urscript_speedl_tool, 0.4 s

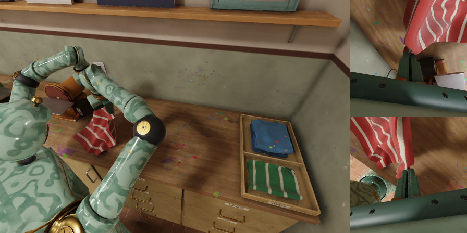R -299 483 558, -8 96 27, 81 -10 58, 2. L -424 478 733, 4 97 26, -80 18 -57, 2. Base. Camera 738, -1 68 73, 100 1 0

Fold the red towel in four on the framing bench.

speedl(in_tool([-0.005, -0.019, -0.136, -0.16, -0.05, 0.52]), a=5) # right
rq_move(251) # right
speedl(in_tool([0.001, -0.096, -0.109, 0.13, 0.00, 0.53]), a=5) # left
rq_move(255) # left
set_base([0.000, 0.000, 0.000])
